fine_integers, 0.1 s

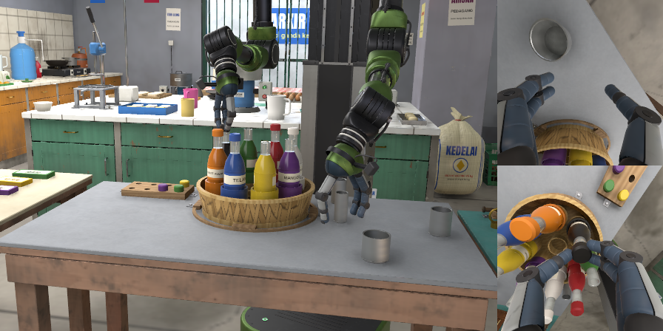R 424 -127 991, -2 -5 -100, -62 -78 5, 19, tips 0 -18 144, 12 18 146, -12 18 146. L 597 290 858, 0 0 -100, 89 -45 0, 76, tips 0 47 146, 12 -46 147, -12 -46 147. Base. Camera 1627 663 1210, -84 -50 -23, -51 86 1
42432,-12711,99110,29168,-10218,21,1936,0,-1838,14356,1151,1800,14600,-1152,1816,14582,59741,29018,85760,-26731,-16497,18,7559,0,4670,14551,1152,-4604,14665,-1152,-4594,14680,0,0,0

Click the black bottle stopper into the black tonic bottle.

42393,-12695,97880,29166,-10224,23,474,0,821,13072,1152,-590,13521,-1151,-465,13603,59688,29015,85792,-26728,-16495,15,7568,0,4699,14550,1151,-4578,14587,-1152,-4662,14679,-3,-16,-4
